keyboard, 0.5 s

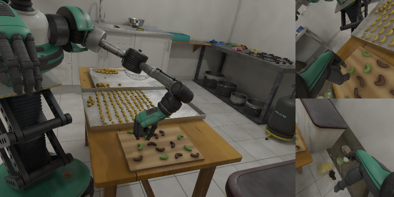R -231 153 372, 0 100 0, 77 0 -64, 96, tips 15 -12 123, 21 106 124, 4 106 125, -13 107 122, -28 104 102. L 39 429 601, 0 100 2, 100 0 10, 11, tips 15 -28 124, 15 -65 126, 6 -43 74, -10 -40 66, -22 -39 60. Base. Camera 490, 5 41 91, 99 -13 0

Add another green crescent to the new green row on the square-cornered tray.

L> a2 f6 s8
